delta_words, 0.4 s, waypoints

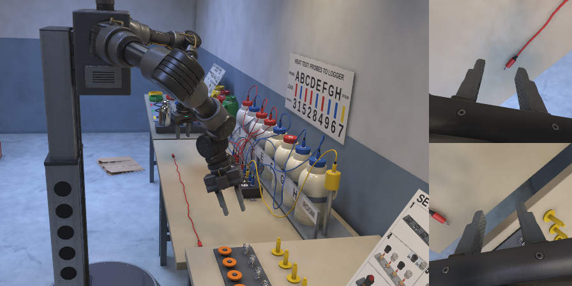R 86 574 1139, 36 92 -17, 92 -38 -13, 42. L -120 579 1884, -1 99 17, -82 9 -56, 42. Base. Camera 1460, 1 31 95, 100 -5 0

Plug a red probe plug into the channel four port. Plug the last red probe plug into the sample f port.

R left 64 down 57 near 12 tipnear 21 ccw 6 tipleft 11 L left 27 down 49 away 6 tipaway 15 cw 8 tipleft 12 B500500500
